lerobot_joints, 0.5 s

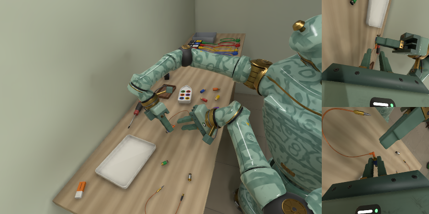R joints -55 123 77 91 164 -113 62, 525 -275 110, -31 36 -88, -10 91 41, 12. L joints 102 -9 -87 105 50 -82 4, 475 -250 129, 56 -67 -48, 31 -37 88, 24. Torso joints 132. Camera 692 239 634, -22 -76 -61, -92 36 -13
{"right_j1.pos": -54.8, "right_j2.pos": 123.5, "right_j3.pos": 76.9, "right_j4.pos": 91.2, "right_j5.pos": 163.7, "right_j6.pos": -113.1, "right_j7.pos": 61.6, "right_grip.pos": 11, "left_j1.pos": 101.5, "left_j2.pos": -8.7, "left_j3.pos": -87.3, "left_j4.pos": 104.8, "left_j5.pos": 50.4, "left_j6.pos": -82.4, "left_j7.pos": 4.1, "left_grip.pos": 22, "t1.pos": 132.4}

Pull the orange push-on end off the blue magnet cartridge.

{"right_j1.pos": -54.8, "right_j2.pos": 123.5, "right_j3.pos": 76.9, "right_j4.pos": 91.2, "right_j5.pos": 163.7, "right_j6.pos": -113.1, "right_j7.pos": 61.6, "right_grip.pos": 0, "left_j1.pos": 100.2, "left_j2.pos": -11.4, "left_j3.pos": -88.6, "left_j4.pos": 97.3, "left_j5.pos": 46.8, "left_j6.pos": -76.3, "left_j7.pos": 0.7, "left_grip.pos": 22, "t1.pos": 132.4}
